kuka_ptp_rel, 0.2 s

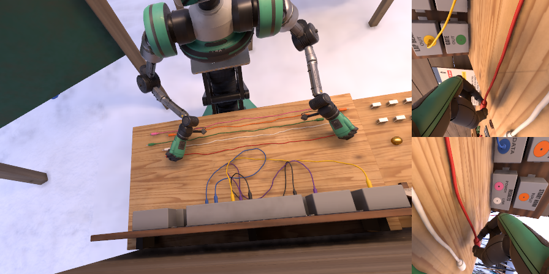R joints 6 34 -34 115 -32 -90 19, 426 -309 32, 1 -79 -61, 100 1 0, 3, tips 16 34 123, 16 59 125, 7 44 64, -10 41 57, -22 41 52. L joints -12 38 6 107 -15 -58 4, 429 527 30, 1 77 -63, -100 0 -1, 2, tips 15 -35 123, 16 -59 124, 7 -45 63, -10 -42 57, -22 -42 51. Torso joints 291. Base. Camera 750 26 1021, -37 -14 -92, 8 98 -18

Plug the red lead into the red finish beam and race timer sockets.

R: PTP_REL {A1 0.74, A2 -0.41, A3 0.21, A4 2.15, A5 0.24, A6 -2.18, A7 -2.00}
R: GRIP(0.0)
R: SET_ring({ring_x 0.9, ring_y 1.3, ring_z -0.6})
L: PTP_REL {A1 0.07, A2 0.42, A3 0.55, A4 2.60, A5 1.22, A6 -2.53, A7 -1.24}
L: GRIP(0.0)
L: SET_thumb({thumb_x 0.1, thumb_y 2.1, thumb_z 1.1})
L: SET_index({index_x 0.0, index_y -2.0, index_z 1.0})
